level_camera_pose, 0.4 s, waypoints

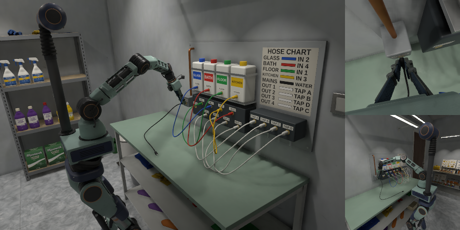R 47 470 1706, 37 90 22, 52 0 -86, 15. Base. Camera 700, -2 32 95, 100 6 0
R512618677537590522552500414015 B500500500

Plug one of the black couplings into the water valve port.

R514618678542587526552500415008
